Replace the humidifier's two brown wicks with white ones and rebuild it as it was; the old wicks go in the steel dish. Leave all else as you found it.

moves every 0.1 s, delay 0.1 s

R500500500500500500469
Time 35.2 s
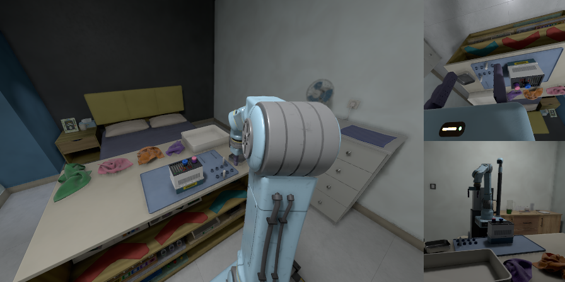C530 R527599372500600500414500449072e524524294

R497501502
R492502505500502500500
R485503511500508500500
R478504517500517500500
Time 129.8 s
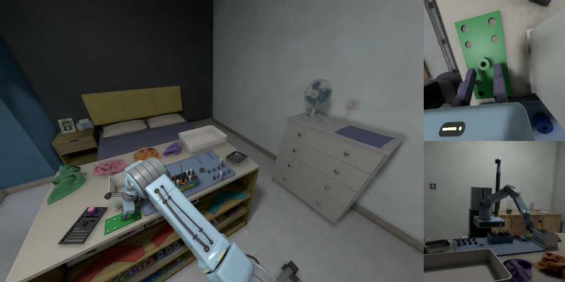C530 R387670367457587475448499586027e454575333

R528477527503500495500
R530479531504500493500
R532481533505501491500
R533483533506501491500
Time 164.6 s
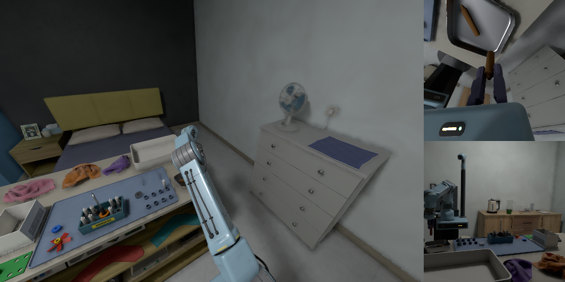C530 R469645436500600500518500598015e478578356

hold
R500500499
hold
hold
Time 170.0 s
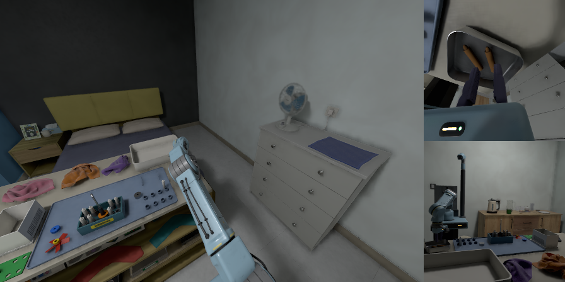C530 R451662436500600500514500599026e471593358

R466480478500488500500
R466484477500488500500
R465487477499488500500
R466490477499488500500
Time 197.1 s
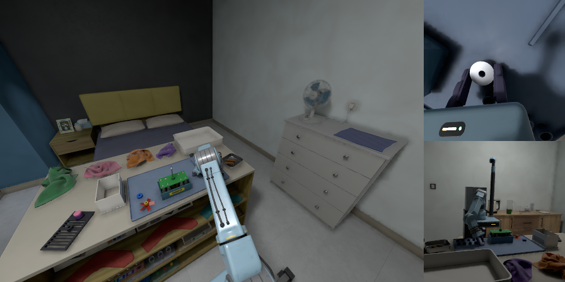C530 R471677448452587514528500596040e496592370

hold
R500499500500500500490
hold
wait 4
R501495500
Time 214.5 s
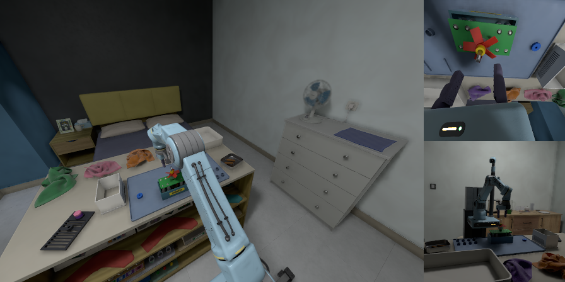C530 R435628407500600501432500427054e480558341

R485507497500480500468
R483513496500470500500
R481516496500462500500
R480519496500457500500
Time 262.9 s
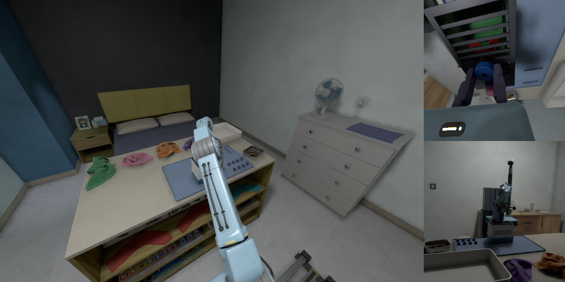C530 R491635443499600500467500594032e495576362

R509499501499554499500e491509501
R509499500500554499500
R509499498500554500500
R509499496499554500500
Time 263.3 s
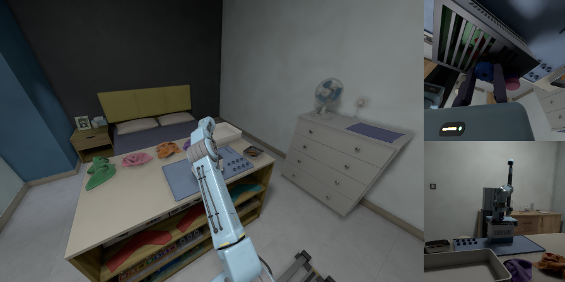C530 R494635443499600500546500589032e491579362

R508498495499554499500
R506498494499555499500
R505498493500554500500
R503498492500554500500
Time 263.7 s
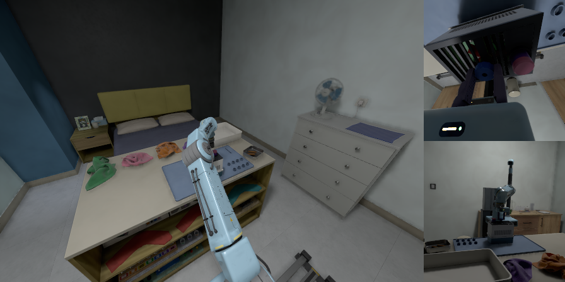C530 R496635441500600500596501528032e485580360

R502498492500555500500
R500498492500555500500
R499498494500546500500
R499498496500535500500e487511498
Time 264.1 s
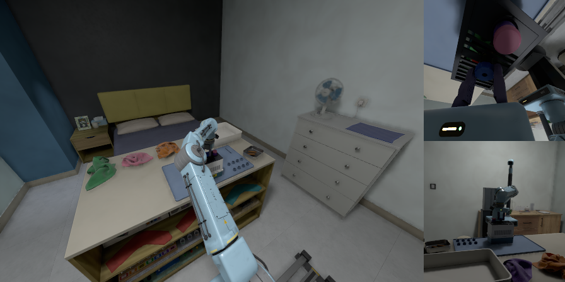C530 R496635438499600500588500453032e479582358

R499498497500521500500e490511500
R500498499500508499500
hold
R501498500500500500500
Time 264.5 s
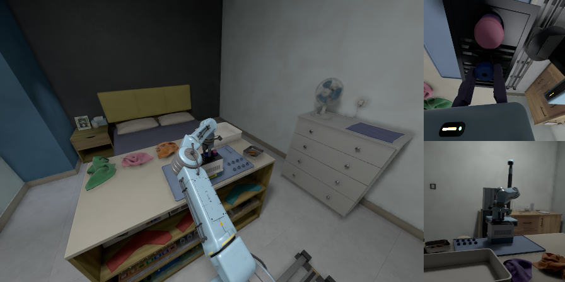C530 R495635437500600500578500437032e476585358

R501498500500500500510
R501498500500500500509
R500498500
hold
hold
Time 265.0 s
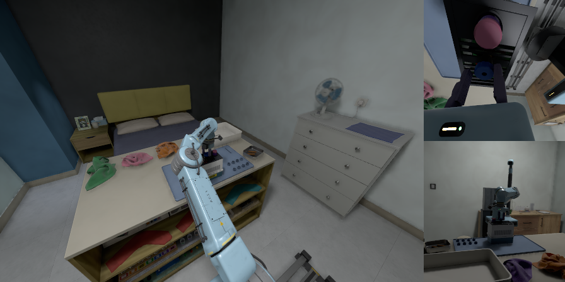C530 R495634437499600500578500437041e476585358

R501501499500498500500
R503501498500495500500
R504500500500484500500
R504500504500471500500
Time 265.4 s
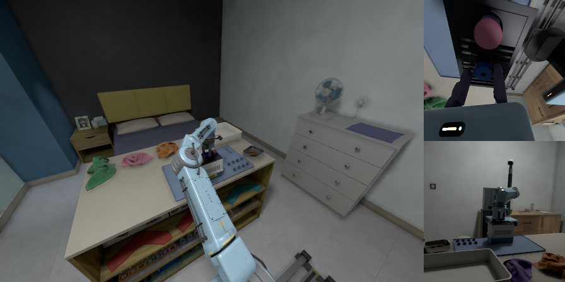C530 R496634437499600500581500442041e477584358

R503500507500459500500
R502500508500451500500
R500499509500447500500
R499499509500447500500
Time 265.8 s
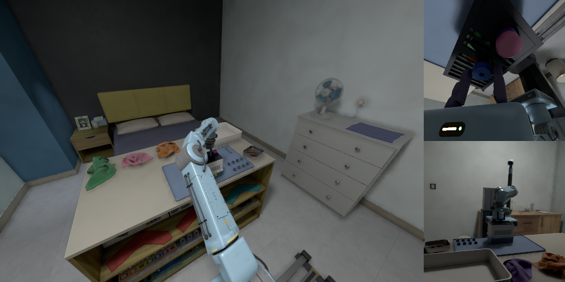C530 R497634440500600500600500502041e484580360

R497500509500447500500
R495500508500447500500
R493500507500446500500
R492500505499446500500
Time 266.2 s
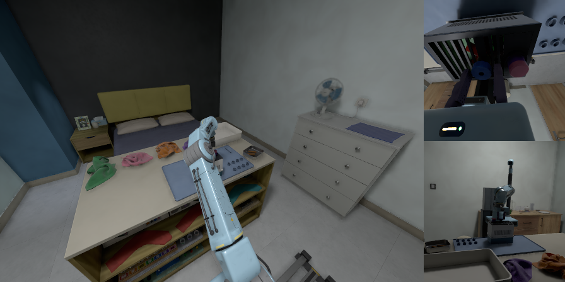C530 R496634444500600500568500574041e490580362

R492500503499447501500
R491500502500447501500
R491500500500447500500
R490500498500447500500
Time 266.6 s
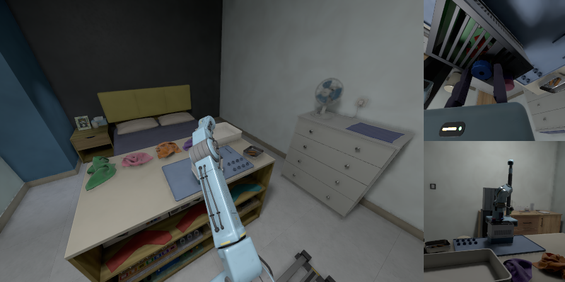C530 R492634445499600500494500600041e494579364

R492500497500447500500
R493500495500447500500
R493500493500447500500
R495499492500446500500
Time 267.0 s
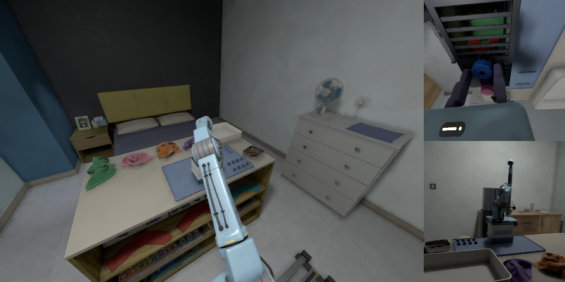C530 R489634443500600500424500565041e496575362

R497499491500446500500
R499500491500447501500e505486494
R500500491500447500500
R502500491500447500500
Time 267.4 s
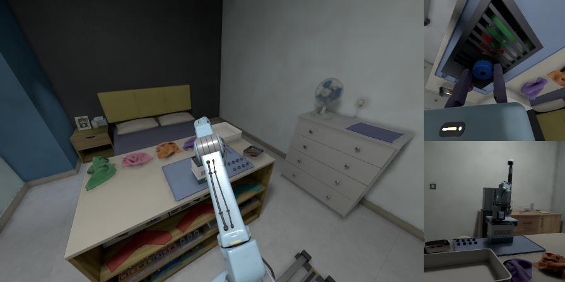C530 R488634439499600500400499491041e498570360

R504500491500447500500
R506499493500447500500
R506500494500447500500
R507500495500447501500
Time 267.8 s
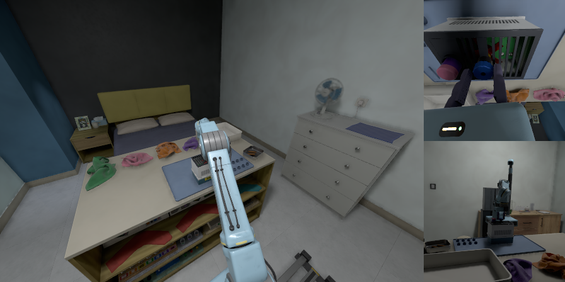C530 R489634436500600500438500422041e504565358

R509500497500447501500
R510499499500448500500
R509499501500448500500
R508500502500448501500
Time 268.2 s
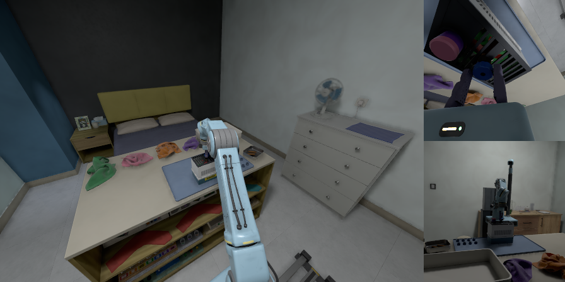C530 R493634435500600499512499401041e512564359

R508501504500449501500
R507500505500450501500
R505500506501455500500
R504500505501463500500
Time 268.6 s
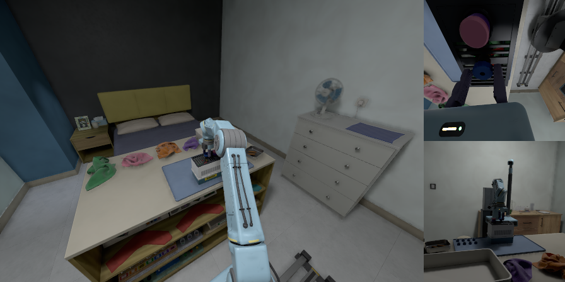C530 R496634437500600500577500436041e518566361

R502500503500476500500
hold
hold
R499500500500500500500
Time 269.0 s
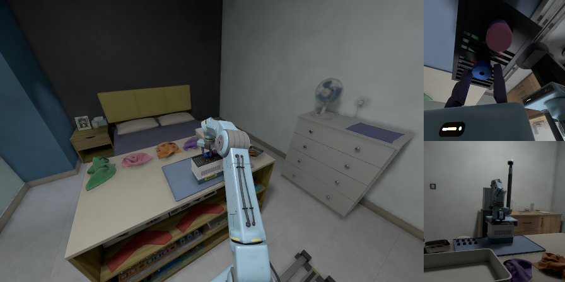C530 R497634438500600500592500461041e519567361

hold
hold
R499501501
R497503502500500500460
R497503501
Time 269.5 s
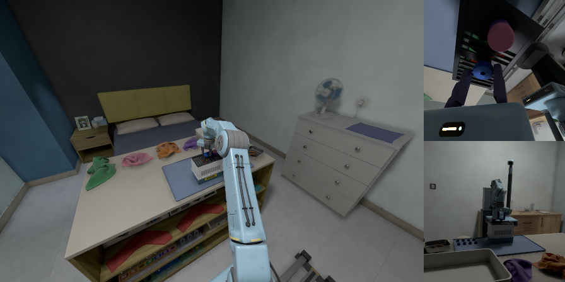C530 R496635438500600500592500461041e518567362

hold
R499500500
hold
R499500499500508500500
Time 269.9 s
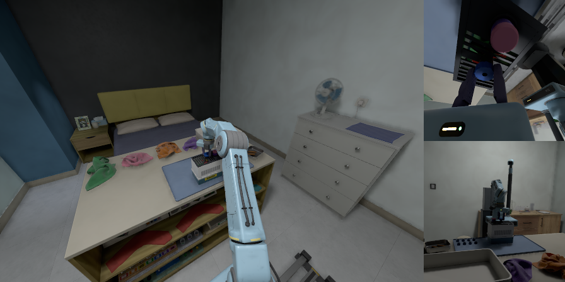C530 R496635438500600500592500461032e518568362

R499500498500520500500
R497500496500533500500
R496500496500544500500
R494500496500550500500
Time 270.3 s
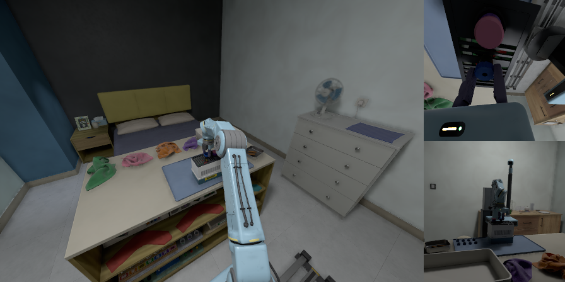C530 R495635437500600500566500424032e515566361

R493500497500552500500
R493501498500552500500
R493501500500553500500
R492501501500554500500
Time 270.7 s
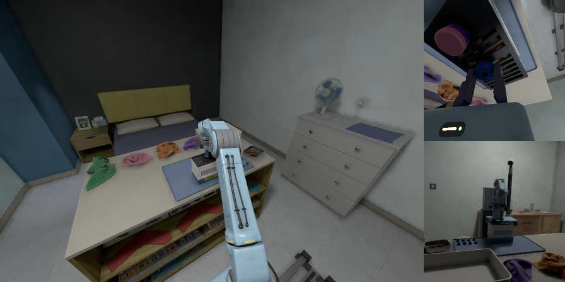C530 R492635436500600500493500400032e509565359

R493501503500554500500
R493501504499554500500
R494501506499554500500
R496501507499554500500
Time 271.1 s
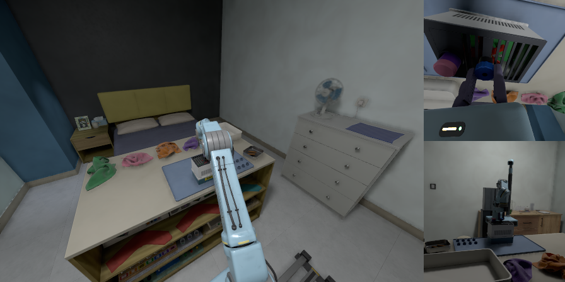C530 R489635437500600500423500437032e503567359

R497501508499555500500
R498501508499555500500
R500501508499555500500
R502501508500554500500
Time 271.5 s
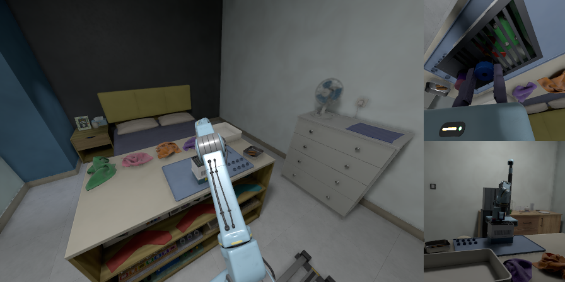C530 R488635440500600500401500514032e497571360

R503501508500554500500
R505501507500554500500
R506501506500554500500
R507501505500555500500
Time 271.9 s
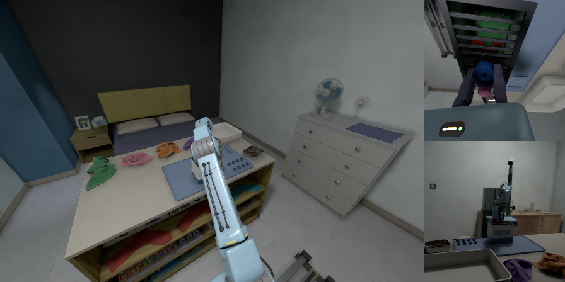C530 R490635443500600500442500581032e494576362

R508501504500555500500
R508501502500554500500
R508501501500554500500
R508501499500554500500
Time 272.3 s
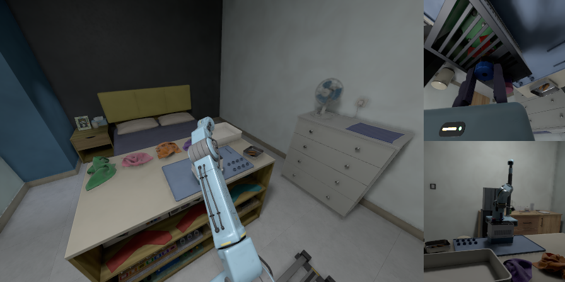C530 R493635444500600500520500598032e492578362

R508501498500554500500e488506498
R507501496500555500500
R506501495500555500500
R505501494500554500500
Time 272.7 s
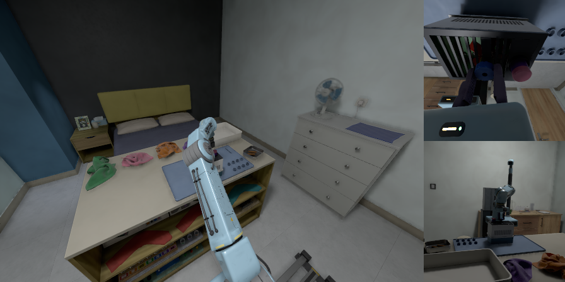C530 R495635442500600500585500553032e486580361

R503501493499554500500
R502501493499555500500
R500501493500555500500
R499501494500550500500
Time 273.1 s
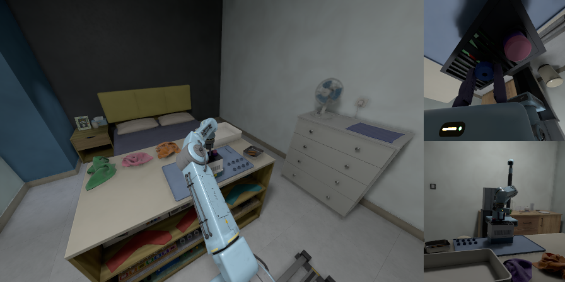C530 R496635439500600500597500475032e480582359

R499501495500540500500
R499501497500527500500e488512499
R500501499500512500500
R500501500500503500500
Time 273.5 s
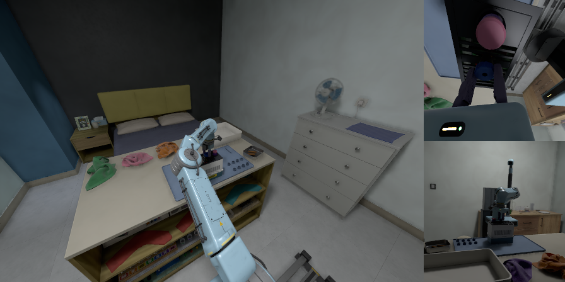C530 R495636437500600500578500437032e475586358

hold
hold
R501501500500500500510
hold
hold
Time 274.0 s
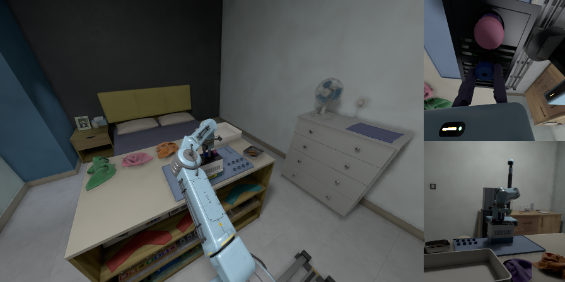C530 R495636437500600500578500437040e475586358

hold
R500500500500499500500
R502500499500497500500
R504500499500489500500
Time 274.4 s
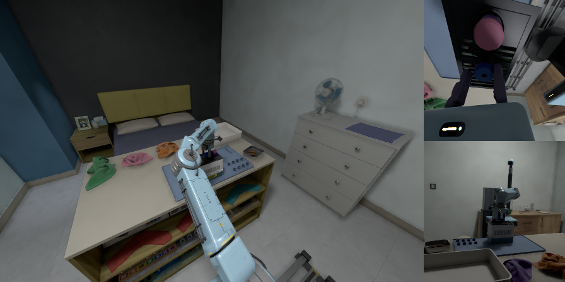C530 R496636437500600500579500439042e475586358

R504500502500476500500
R503500506500464500500
R502500508500454500500
R501499509500448500500
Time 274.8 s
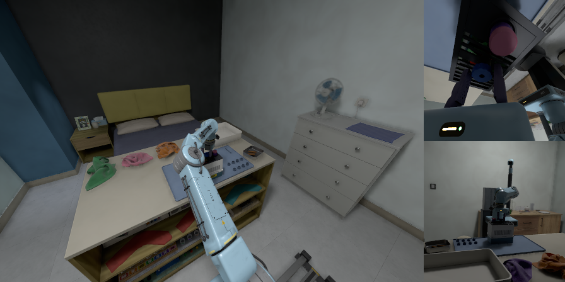C530 R497636439500600500599500484042e480583359

R499500509500446500500
R498500509500447500500
R496500508500447500500
R494500507499447500500
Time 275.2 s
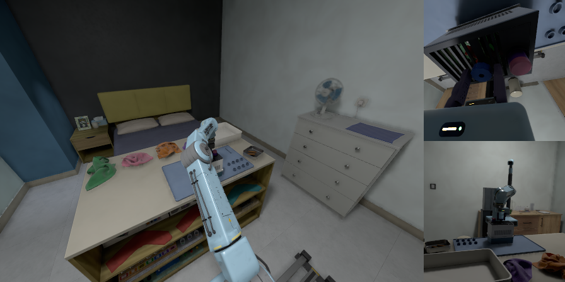C530 R496636443500600500580500560042e487581362

R492500506499446500500
R492500504500447500500
R491500503500447501500
R491499501500447501500
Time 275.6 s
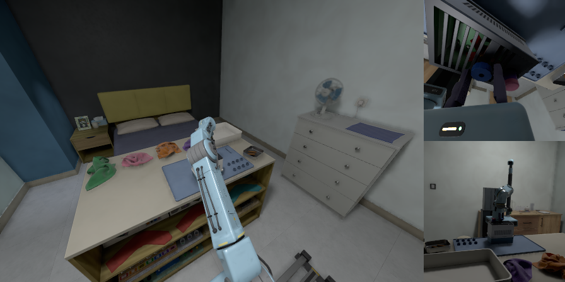C530 R493636445500600500511500599042e492580364

R492500499500448500500
R491500496500447500500
R491500495500446500500
R494500494500447500500
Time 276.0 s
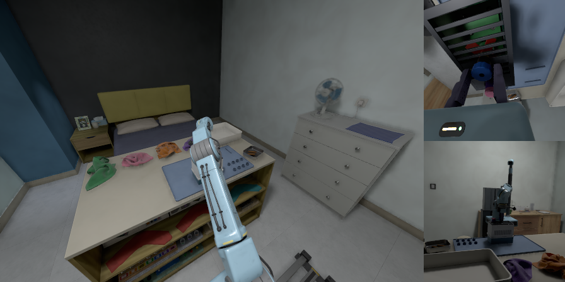C530 R489636444500600500436500577042e494577363

R495500493500447500500e501490495
R496500492500447500500
R496500491500447500500
R499499491500447500500
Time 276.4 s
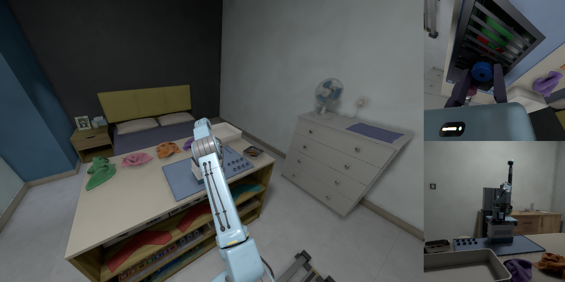C530 R487636440500600500400500508042e496572360

R502500491500447500500
R504500491500447500500
R505500492500447500500
R506499493500447500500
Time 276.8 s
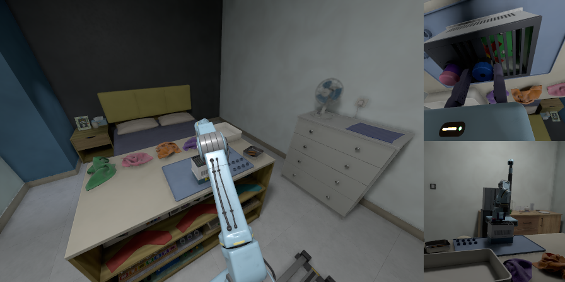C530 R488636437500600500424500435042e501567359

R508500495500446501500
R508499496500446501500
R509500498500446500500
R509500500501447500500
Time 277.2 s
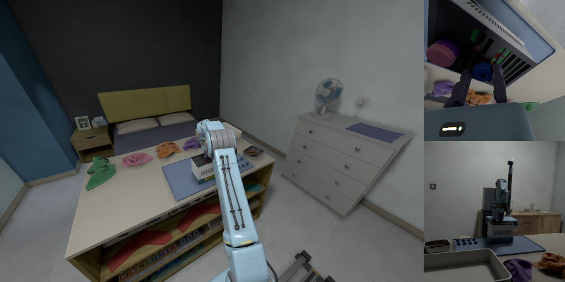C530 R492636435500600500495500400042e509564358

R509500502500448500500
R508500503500450500500
R507500505500450501500
R507500505500452501500
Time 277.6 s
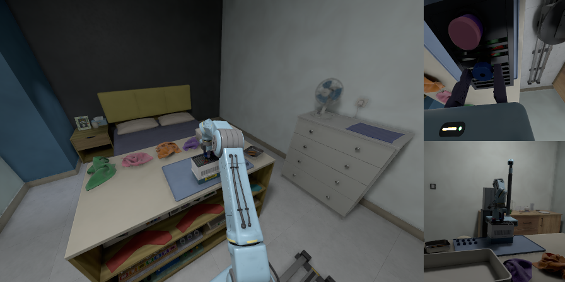C530 R496635436500600500566500425042e516565360

R505500506500460500500
R502500504500471500500
R501500502500485500500
hold
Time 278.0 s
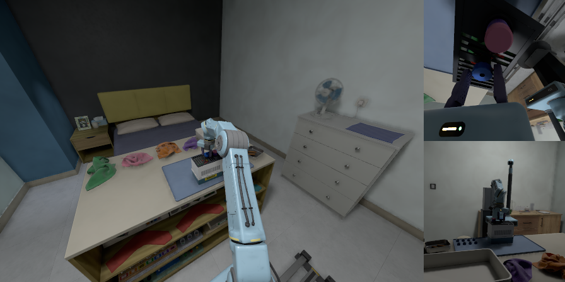C530 R497635438500600500592500461042e518567362

hold
R497500501
R495500502500500500460
hold
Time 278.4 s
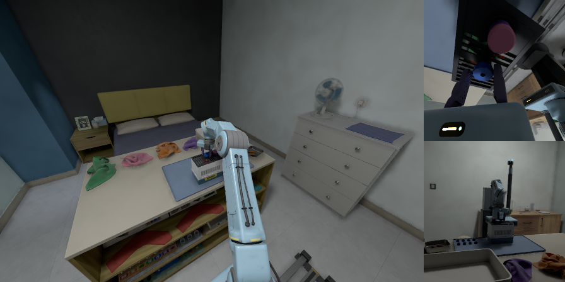C530 R496635438500600500592500461038e518568362

hold
hold
R499501500500502500500
R498501498500513500500
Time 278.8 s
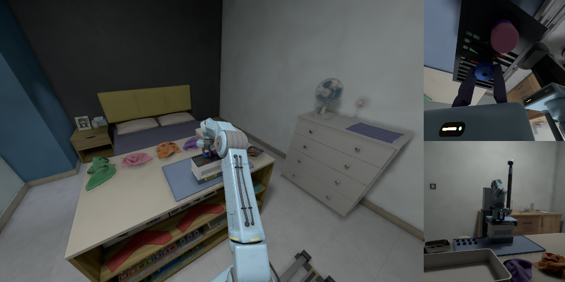C530 R496635439500600500592500460032e517568362

R497501497500526500500
R496501496500538500500
R494501496500547500500
R493501496500552500500
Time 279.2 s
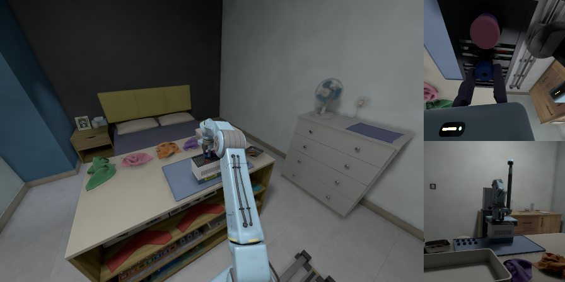C530 R495635437500600500559500419032e514566361

R492501497500553500500
R492501499500553500500
R492501500500553500500
R492501502500554500500
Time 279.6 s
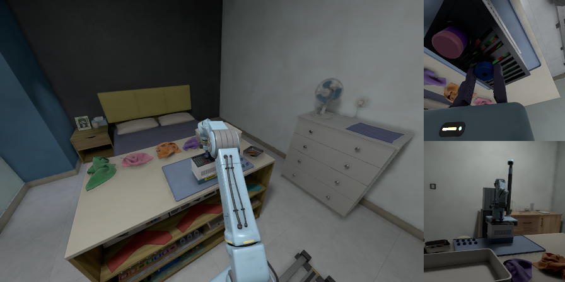C530 R492635436500600500486500401032e508565359

R492501504500555500500
R493501505500555500500
R494501506500555500500
R495501507499555500500
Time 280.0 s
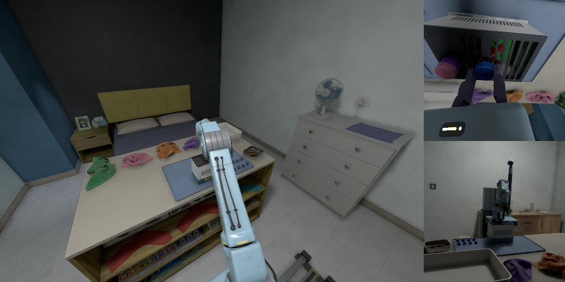C530 R489635438500600500418500443032e502567359

R497501508499555500500
R499501509500555500500
R500501509500556500500
R502501509500556500500
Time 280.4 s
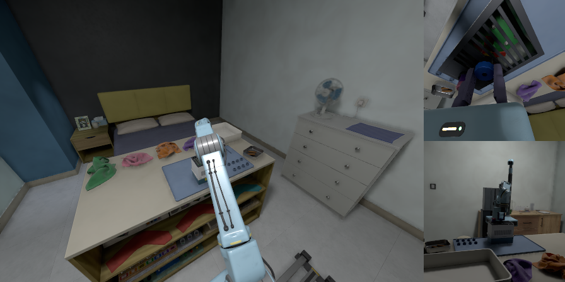C530 R488635441500600500402500522032e497572361

R503501508500555500500
R505502507500555500500
R506502506500556500500e490513503
R507502504500556500500
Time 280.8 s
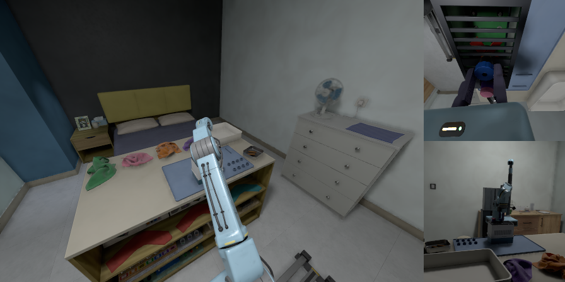C530 R490635443499600500449500586032e493577362

R508502503500556500500
R508502501500555500500
R508502499500555500500
R508502498499556500500
